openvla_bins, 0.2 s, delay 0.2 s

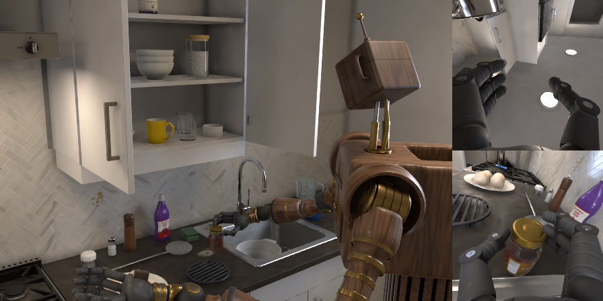R -33 349 2046, -89 23 -40, -46 -53 71, 49, tips 0 -36 145, 23 30 146, 0 30 147, -23 36 147. L -300 289 942, -92 -20 -33, 31 10 -94, 66, tips 0 42 145, 23 -41 146, 0 -41 146, -23 -41 146. Camera 918, 1 -97 -23

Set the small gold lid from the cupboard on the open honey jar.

128 128 128 128 128 128 146 128 129 128 128 128 128 128 127 128 128 127 128 128 128 128 128 128 128 135 128 128 128 128 128 128 128 128 128 128 128 128
